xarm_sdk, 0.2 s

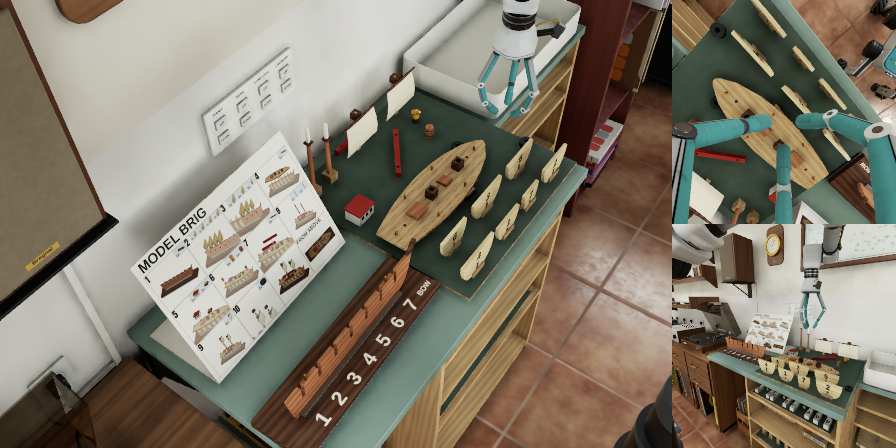R 411 -509 1096, -1 0 -100, 1 100 0, 29, tips 0 -21 199, 18 10 199, -18 10 199. Base. Camera 291 669 2112, 26 -59 -76, -94 -34 -6
arm.set_servo_cartesian([410.6, -508.5, 1095.8, 179.9, -0.3, 179.6])
arm.set_gripper_position(140)
arm.move_thumb(0.0, -21.0, 199.4)
arm.move_index(18.1, 10.1, 199.4)
arm.move_middle(-18.1, 10.1, 199.4)
base.move(0.0, 0.0, 0.0)

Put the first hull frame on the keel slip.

arm.set_servo_cartesian([393.1, -511.7, 1081.8, 179.9, -1.5, 178.3])
arm.set_gripper_position(141)
arm.move_thumb(0.0, -20.8, 199.6)
arm.move_index(18.3, 10.1, 199.6)
arm.move_middle(-18.2, 10.1, 199.6)
